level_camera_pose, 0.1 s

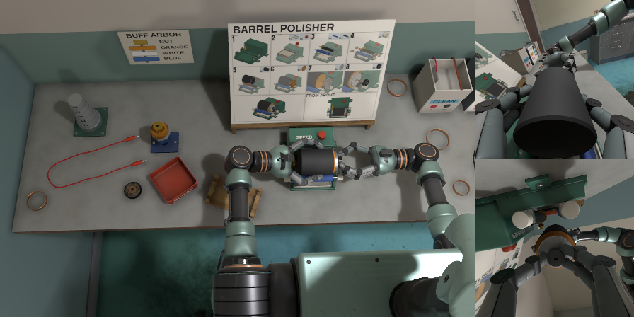R 287 1159 448, -100 0 -2, 2 -14 -99, 18, tips 0 -18 145, 12 17 146, -12 17 146. L 218 1156 445, 96 25 10, 2 29 -96, 66, tips 0 44 145, 12 -40 146, -12 -40 146. Base. Camera 1256, -1 93 37, 100 1 0
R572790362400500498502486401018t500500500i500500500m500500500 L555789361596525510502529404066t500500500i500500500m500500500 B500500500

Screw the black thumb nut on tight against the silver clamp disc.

R572790362400500498502495400020t500498500i500502500m500502500 L554789361596525510502529404051t500466492i500528494m500528494
